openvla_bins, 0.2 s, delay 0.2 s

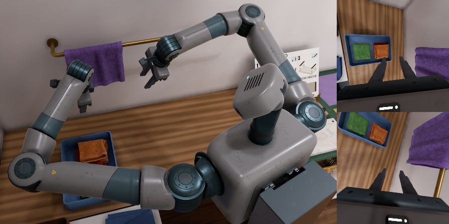R -96 -136 1319, -38 36 85, -33 -91 23, 48. L -348 -32 1238, -24 36 90, -33 -90 27, 48. Base. Camera 2099, 0 -68 -73

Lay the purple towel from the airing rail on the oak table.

127 128 129 128 128 128 97 127 128 129 128 128 128 96 128 128 128
